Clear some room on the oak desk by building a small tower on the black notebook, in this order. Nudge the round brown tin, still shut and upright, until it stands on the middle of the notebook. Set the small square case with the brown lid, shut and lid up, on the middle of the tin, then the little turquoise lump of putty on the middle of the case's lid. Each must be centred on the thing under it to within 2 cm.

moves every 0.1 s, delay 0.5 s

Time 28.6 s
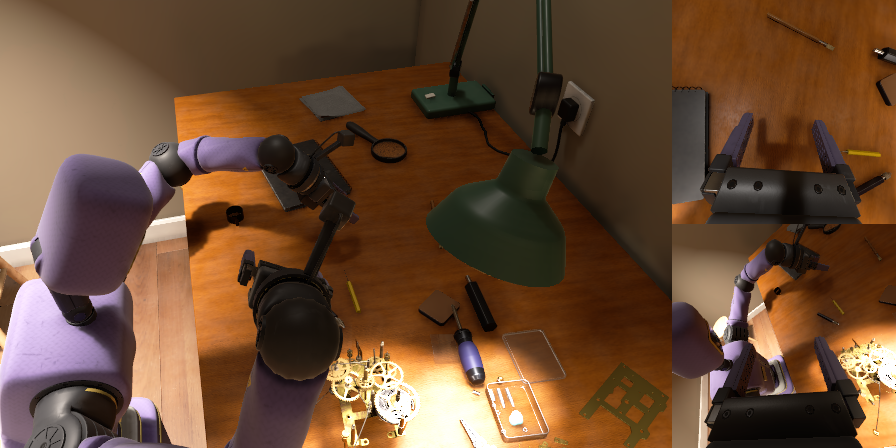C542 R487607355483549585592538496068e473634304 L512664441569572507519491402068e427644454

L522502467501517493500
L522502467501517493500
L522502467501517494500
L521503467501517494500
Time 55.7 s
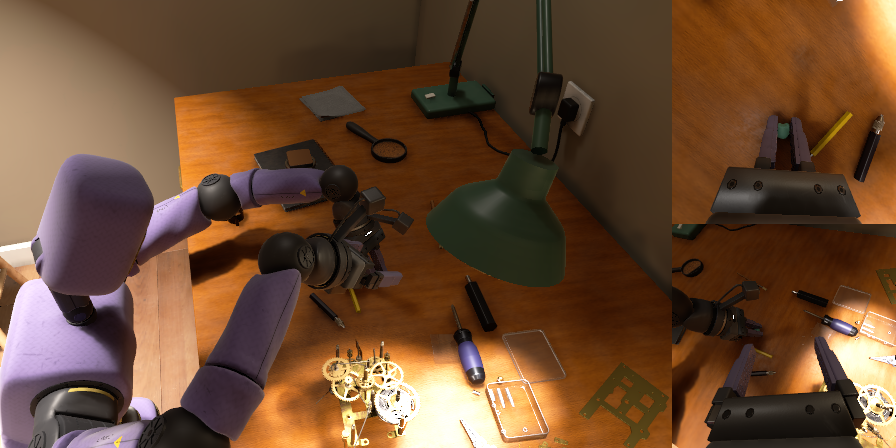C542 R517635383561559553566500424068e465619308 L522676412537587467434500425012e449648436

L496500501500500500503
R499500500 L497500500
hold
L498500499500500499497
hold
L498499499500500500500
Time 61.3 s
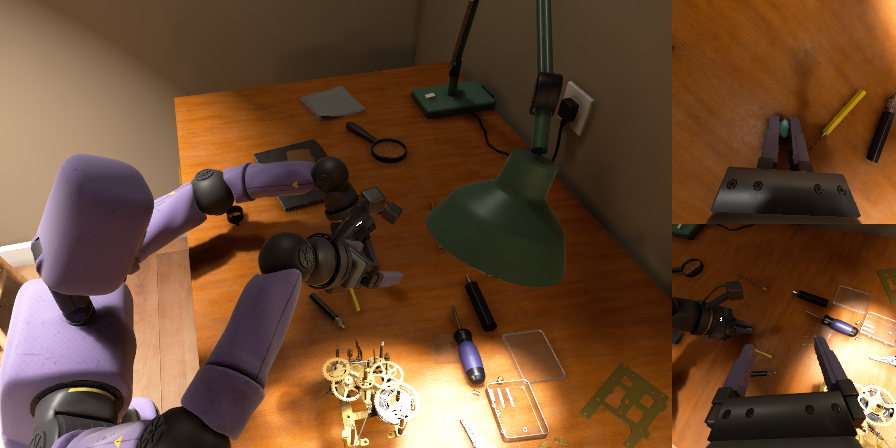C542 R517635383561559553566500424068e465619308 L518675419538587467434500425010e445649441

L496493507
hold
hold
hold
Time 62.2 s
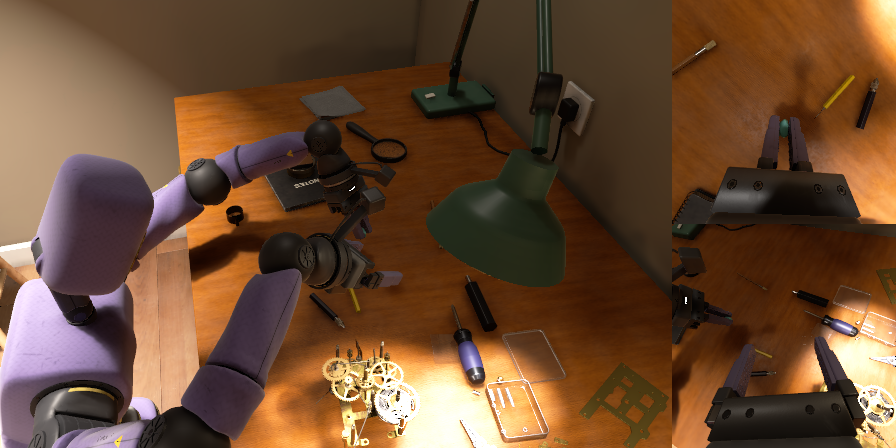C542 R517635383561559553566500424068e465619308 L515664427538587467434500425010e444643441

L481496536500485500500
L480496538500484500500
L479495539500483500500
L478495540500483500500
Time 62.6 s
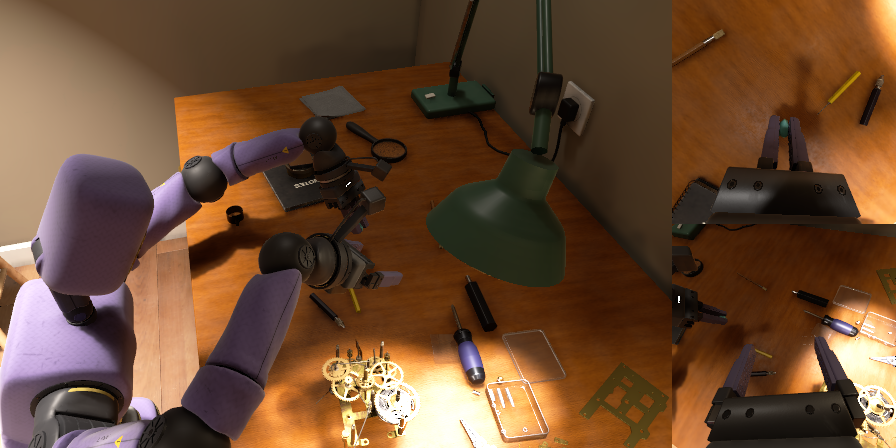C542 R517635383561559553566500424068e465619308 L512663434541587471441500419010e440643445

L479496539500483500500
L479496539501483500500
L479495539501483501500
L479495539500483501500
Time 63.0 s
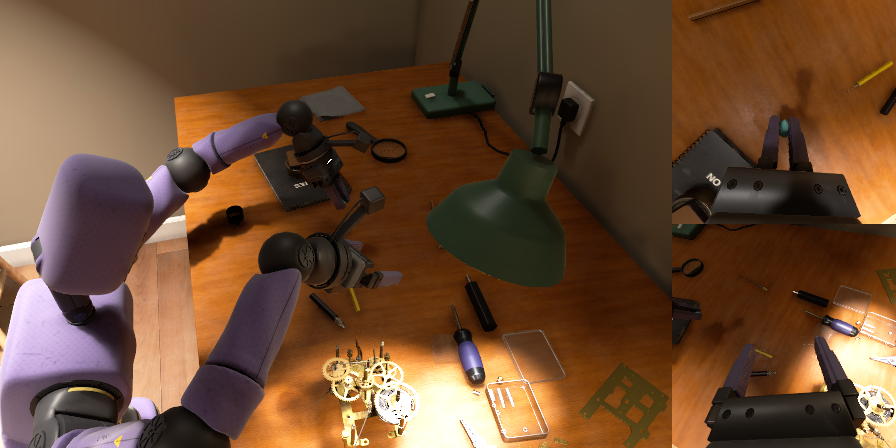C542 R517635383561559553566500425068e465619308 L504662451547586481463500407010e430644452

L479495539500483500500
L479497538501483500500
L481501534501485500500
L485506527500488500500
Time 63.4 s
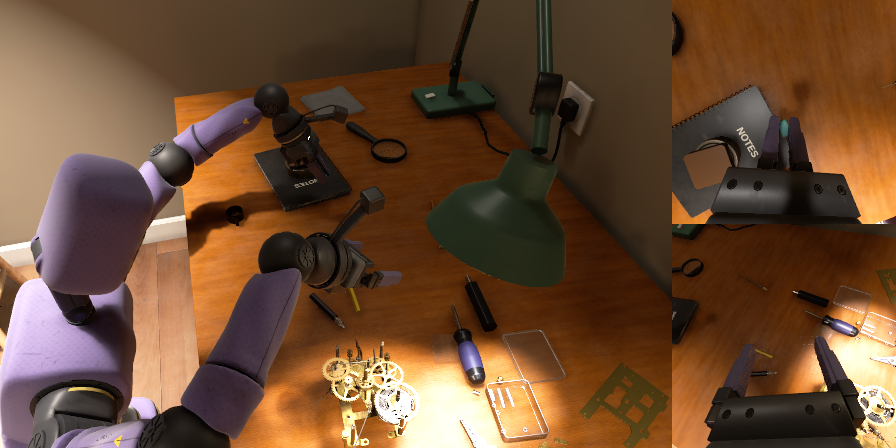C542 R517635384561559553566500424068e465619308 L495660469550587494488500401010e423644455

L491511515500493500500
L496512504501497500500
L498507499
hold
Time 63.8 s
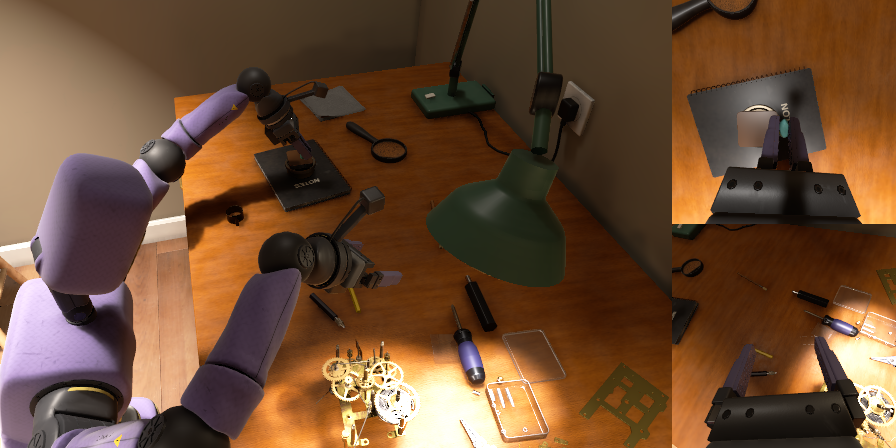C542 R517635383561559553566500424068e465619308 L486659487550586506513500401010e420643457

hold
L499499498500500500524
hold
L500499498
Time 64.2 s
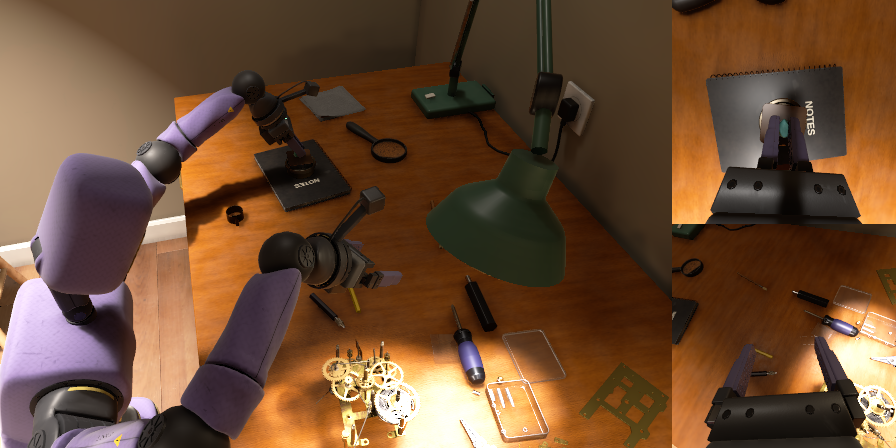C542 R517635383561559553566500424068e465619308 L484664491549586510520500402010e417646458

hold
hold
hold
L498498498
L495492497
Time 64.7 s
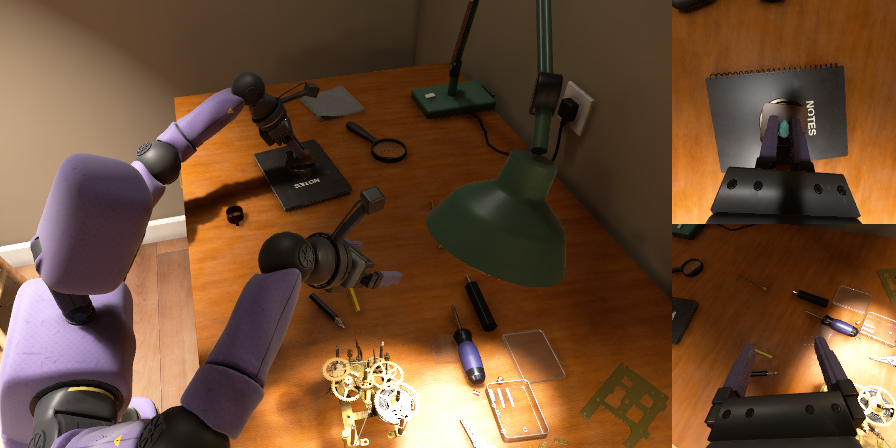C542 R517635383561559553566500424068e465619308 L484664491549587510520500402027e418646458

L492484497500500499534
L488474496501500496500e492491499
L484467495502500492500
L481464494502500488500
L482465495503500487500
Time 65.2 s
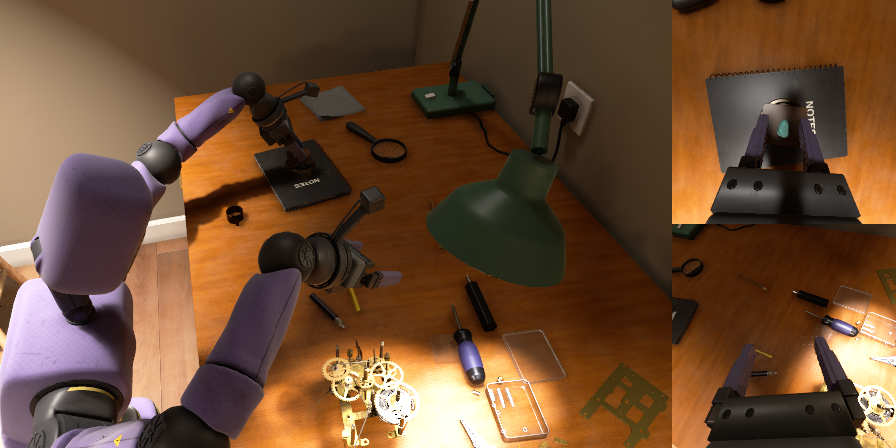C542 R517635384561559553566500424068e465619308 L484662491549586510520500402034e417645458

L486472496503500489500
L491481496501500493500
L495490497500500496500
hold
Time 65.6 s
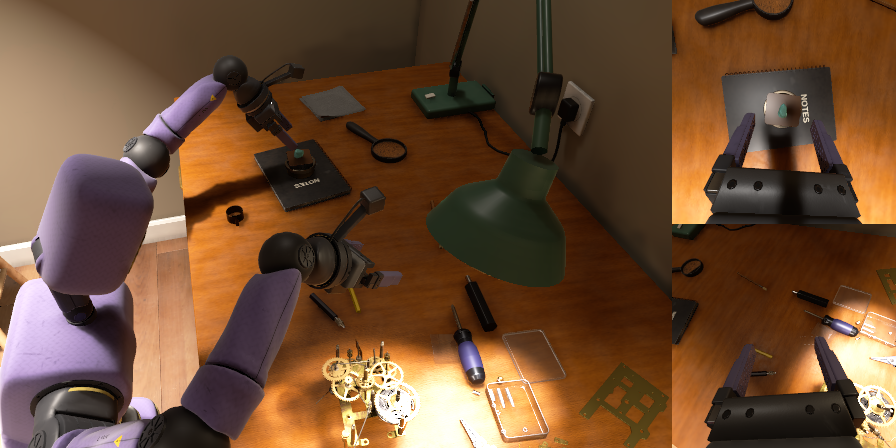C542 R517635383561559553566500424068e465620308 L477649489559580512520500402068e410643459

hold
hold
hold
hold
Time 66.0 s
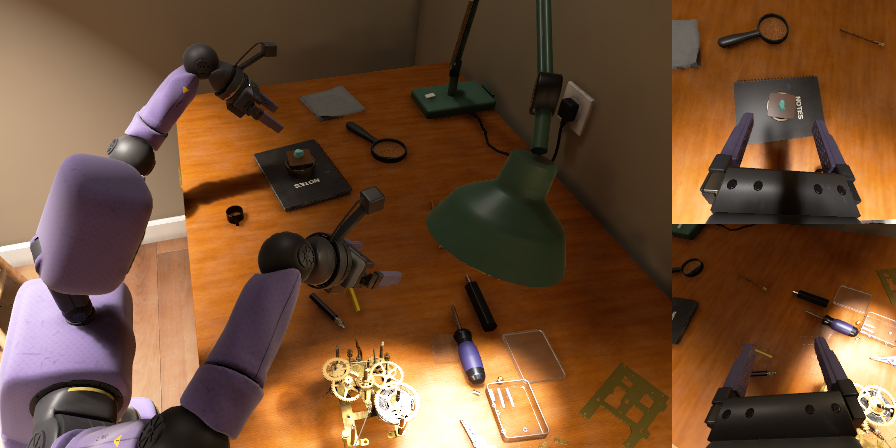C542 R517635383561559553566500424068e465620308 L473641489568572514520500402068e405643460

L500499498
hold
hold
hold
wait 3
